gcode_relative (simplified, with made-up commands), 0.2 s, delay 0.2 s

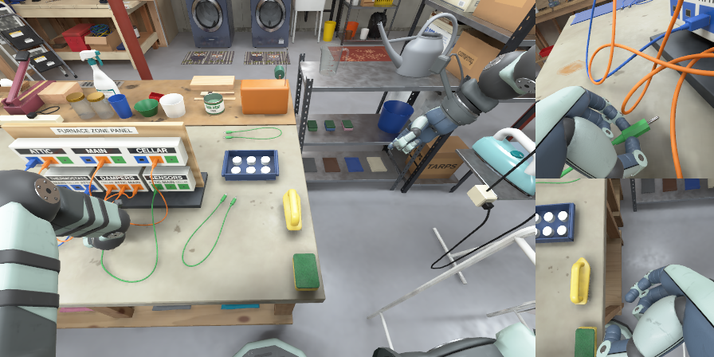R 462 -333 351, -19 80 -57, 59 -37 -72, 20, tips 14 17 91, 14 62 92, 5 37 62, -8 34 55. L 547 444 21, 54 3 -84, 5 -100 0, 3, tips 15 -27 90, 15 -48 91, 6 -38 53, -8 -36 47. Base. Head -8 49. Camera 132 -12 676, 65 -10 -75, -15 -99 0

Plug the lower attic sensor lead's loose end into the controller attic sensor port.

T1 G91 G1 X0.0 Y0.0 Z0.0 A0.0 B0.0 C0.0 S19.8
T2 G91 G1 X-0.2 Y-0.3 Z0.7 A0.0 B0.0 C0.0 S0.0
